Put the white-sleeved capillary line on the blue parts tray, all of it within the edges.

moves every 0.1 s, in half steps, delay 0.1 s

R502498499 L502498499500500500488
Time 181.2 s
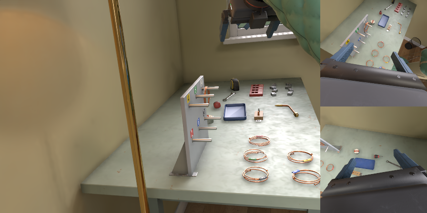C516 R590529638425566503493488599110e711575688 L549525462495565576600505502110e604577347

L502500503500498500500
L504504511500494500500
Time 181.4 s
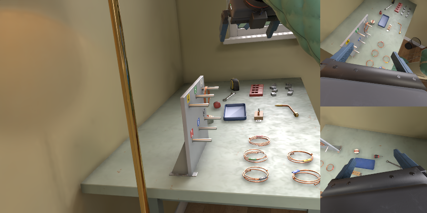C516 R589529638425566503494488599110e711575688 L549525462495565576600505502100e603577347

R503496498 L505512525499488498500
L507520540495482496500
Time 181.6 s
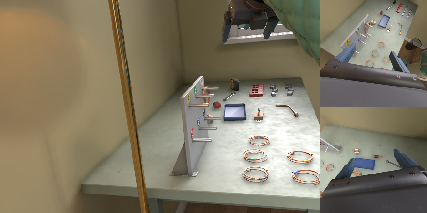C516 R589529638425566503494488599110e711575688 L549526464493565576600504505098e603577347

L510526554494474494500
L515534565494468494500
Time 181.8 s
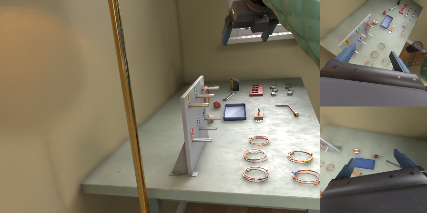C516 R590529638425566503494488599110e711575688 L550529469489567574599503513098e602577348

L517536573494466494500
L517534573494466494500
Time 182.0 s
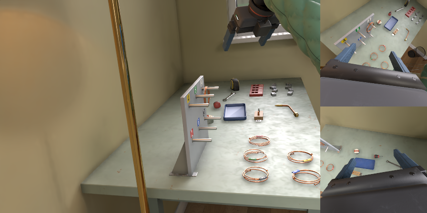C516 R590529638425566503494488599110e711575688 L551533477481569570597501525098e601577350

L517536573494466494500
L514540573493464495500
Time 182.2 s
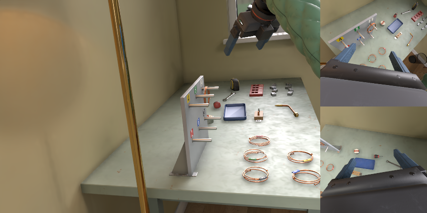C516 R590529638425566503494488599110e711575688 L553537485474571565593499538098e597576354

L510542573493464495500
L505544573494464494500
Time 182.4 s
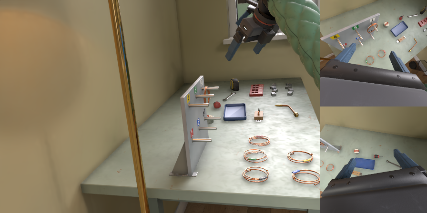C516 R590529638425566503494488599110e711575688 L554542494467574559586498550098e593575359

L502546571494466494500
L496550569493466492500
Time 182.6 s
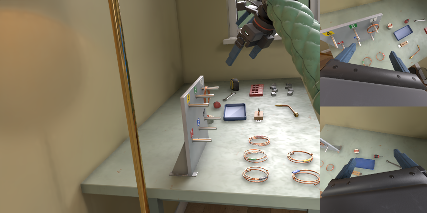C516 R590529638425566503494488599110e711575688 L554547502461576553579498561098e588575367

L490552566493466492500
L485554566494464494500
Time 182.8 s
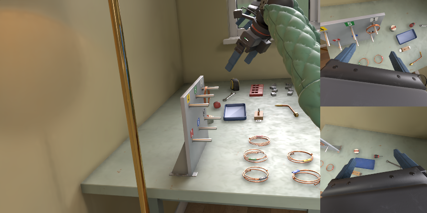C516 R590529638425566503494488599110e711575688 L553553510457578546570497571098e583575375

L479552560493464495500
L477550552493466495500
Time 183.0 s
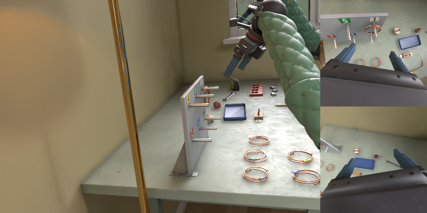C516 R590530638425566503494488599110e711575688 L551559517454580538560497580098e579575384

L477546541494466494500
L479540528494468494500e482500557
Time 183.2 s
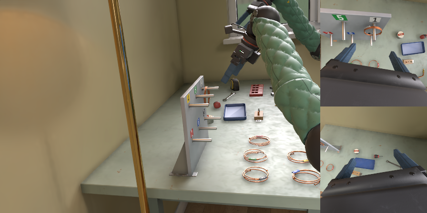C516 R590530638425566503494488599110e710575688 L548565523451582529549499587098e576576392

L486526515495476496500e487480530
L491512505496484498500e491474517
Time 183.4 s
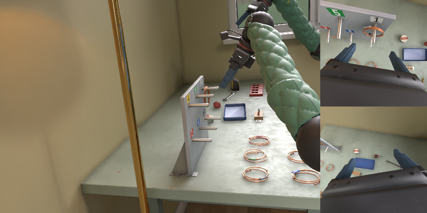C516 R590530638425566503494488599110e710575688 L546569526450584521539500592098e574576398

L497504499499490498500e495482507
hold
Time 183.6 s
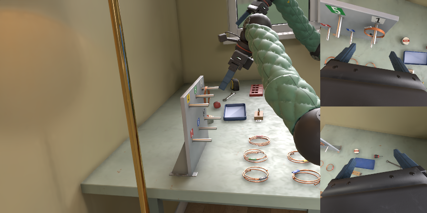C516 R590529638425566503494488599110e710575688 L545571526450585518534500594098e573572400

R501496497
hold
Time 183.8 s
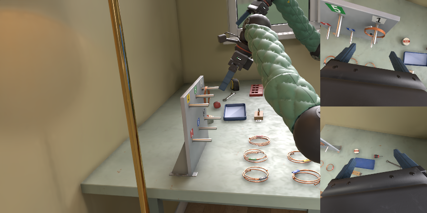C516 R590529638425566503494488599110e710575688 L545571526450585518533500594098e573571400

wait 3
L502494496
L504494495
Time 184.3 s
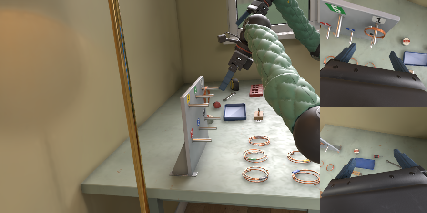C516 R590529638425566503494488599110e710575688 L545571526450585518533500594098e573571400

hold
hold
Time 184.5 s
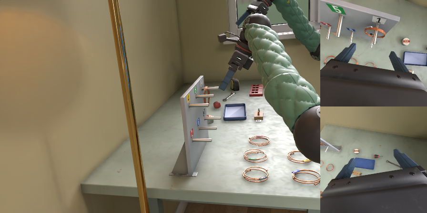C516 R590529638425566503494488599110e710575688 L545571526450585518533500594098e573571399

L501496497
L499498498
L493504500
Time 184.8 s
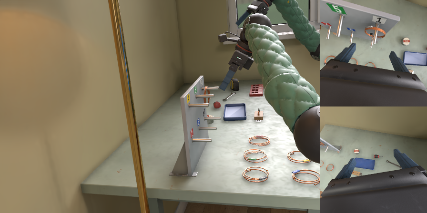C516 R590529638425566503493488599110e710575688 L545570526450585518533500594098e573571399

L483512503
L468524509
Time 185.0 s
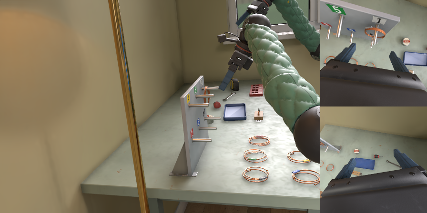C516 R590529638425566503494488599110e710575688 L544571526450585518533500594098e573571399

L454536513
L450538513
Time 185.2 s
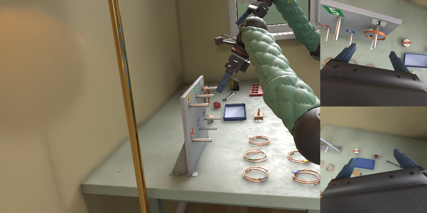C516 R590529638425566503494488599110e710575688 L541574527450585518533500594098e573572400

L454532513
L464520509
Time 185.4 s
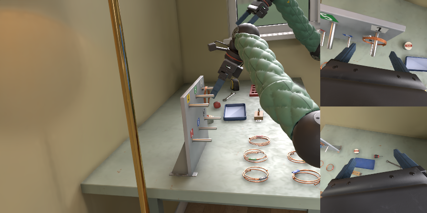C516 R590530638425566503494488599110e710575688 L535578529450585517533500594098e573575401

L473508506
L488502503
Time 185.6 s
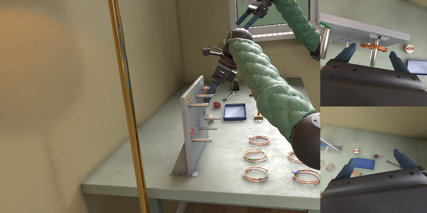C516 R589530638425566503494488599110e710575688 L531581530450585517533500594098e573576402

hold
hold
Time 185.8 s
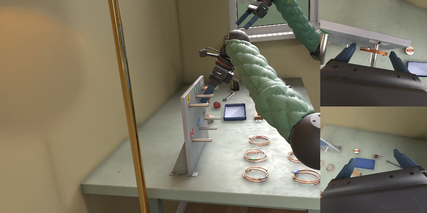C516 R590529638425566503494488599110e710575688 L529582531450585517533500594098e573576403

L501496497501500502497
L501496497
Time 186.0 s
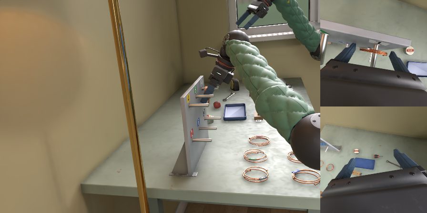C516 R590529638425566503494488599110e710575688 L529582531450585518533500594098e573576403

hold
L503496498500500500497
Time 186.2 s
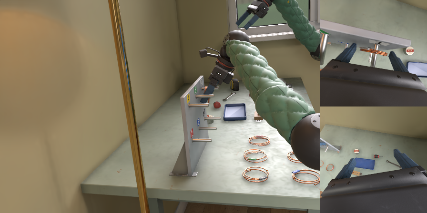C516 R590529638425566503494488599110e710575688 L529582531449584518533500594095e573576403

hold
L502496499500500500497
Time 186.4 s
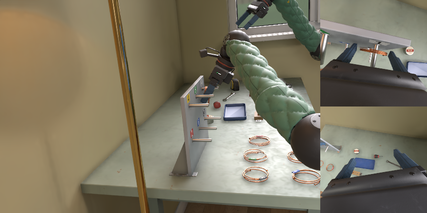C516 R590529638425566503494488599110e710575688 L529582531449584518533500594092e573576403

hold
L501498497500500500497
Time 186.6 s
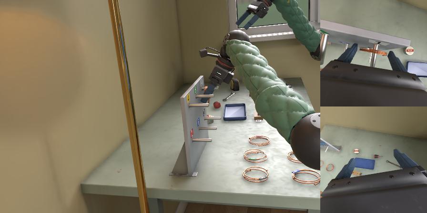C516 R590529638425566503494488599110e710575688 L529582531450585518533500594089e573576403

hold
L502498496500500500497
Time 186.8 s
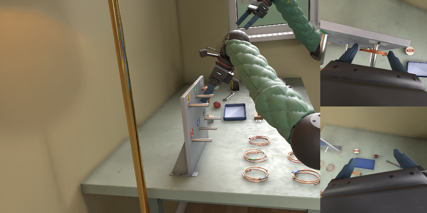C516 R590529638425566503494488599110e710575688 L529582531450585518533500594086e573576403

hold
L502496499500500500497
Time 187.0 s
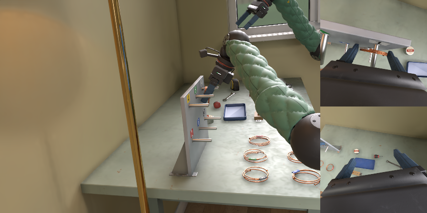C516 R590529638425566503494488599110e710575688 L529582531450585517533500594083e573576403

L502496499
L501496497500500500497
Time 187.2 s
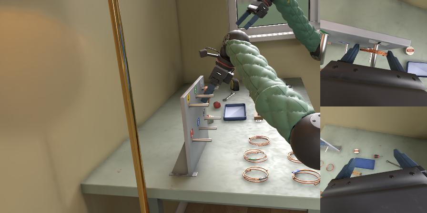C516 R590529638425566503494488599110e710575688 L529582531450585517533500594080e573576403

hold
L502496496500500500497
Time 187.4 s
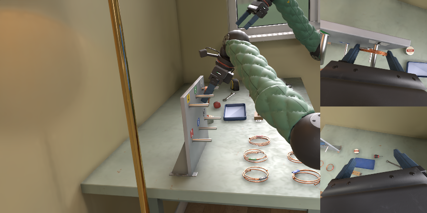C516 R590529638425566503494488599110e710575688 L529582531450585517533500594077e573576403

hold
L502498499500500500497
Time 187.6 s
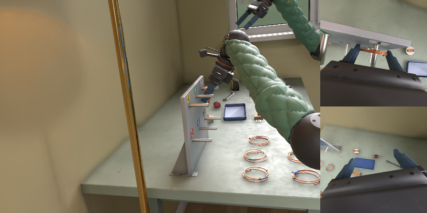C516 R590529638425566503494488599110e710575688 L529582531450585517533500594075e573576403

L502498499
L502496499501500502497
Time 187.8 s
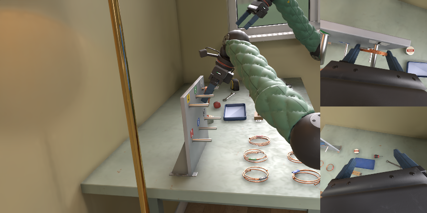C516 R590529638425566503494488599110e710575688 L529582531450585517533501594075e573576403

hold
hold
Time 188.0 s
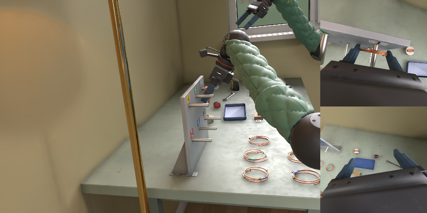C516 R590529638425566503494488599110e710575688 L529582531449584517533500594074e573576403

L509488495
L520480491
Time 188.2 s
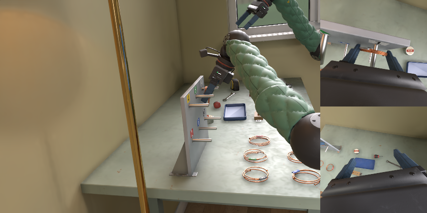C516 R590529638425566503494488599110e710575688 L529582531449584517533500594074e573576403

L541476483
L560480479
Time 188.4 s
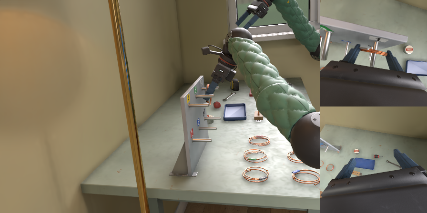C516 R590529638425566503493488599110e710575688 L532579530449584517533500594074e573575402

L571490482500500496500
L574500496499500494500
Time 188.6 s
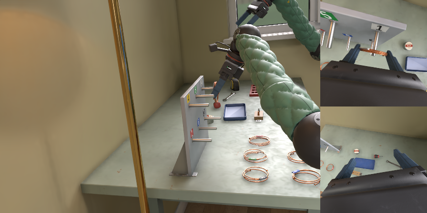C516 R590529638425566503493488599110e710575688 L539578528449584518533500594074e573575401

L569512532499500494500e490500543
L564520567496502493500e480474562
